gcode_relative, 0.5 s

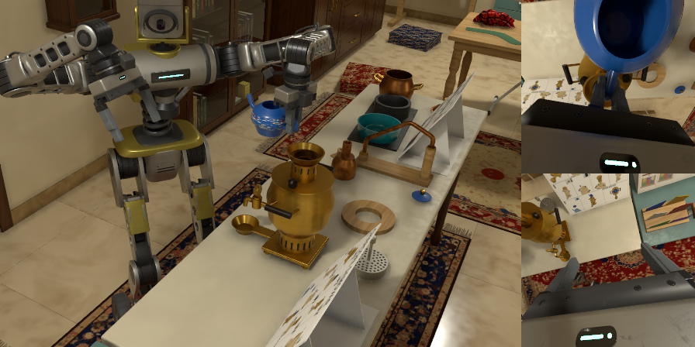R 521 -202 477, 41 28 -87, 56 -83 0, 110. L 470 218 377, 0 0 -100, -32 95 0, 12. Base. Camera 1635 -455 1056, -76 38 -52, 42 91 5

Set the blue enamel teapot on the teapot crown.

T2 G91 G1 X5.1 Y-2.8 Z3.3 A0.5 B0.3 C21.5 S0.0
